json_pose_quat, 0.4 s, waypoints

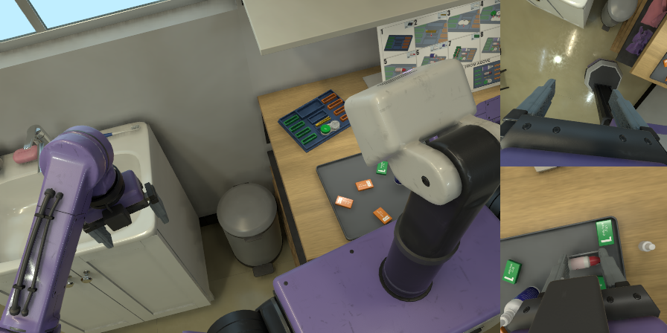R 419 -436 833, 37 -7 -93, -17 -99 0, 54. L 340 340 1205, 0 0 -100, 0 -100 0, 94. Base. Camera -71 197 1827, 56 -12 -82, -39 -91 -14
{"right": {"position": [0.419, -0.436, 0.833], "rotation": [0.018, 0.978, -0.081, 0.192], "gripper": 0.054}, "left": {"position": [0.340, 0.340, 1.205], "rotation": [0.000, 1.000, 0.000, 0.000], "gripper": 0.094}, "base": [0.000, 0.000, 0.000]}

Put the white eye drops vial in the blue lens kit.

{"right": {"position": [0.459, -0.375, 0.878], "rotation": [0.010, 0.980, -0.050, 0.191], "gripper": 0.051}}
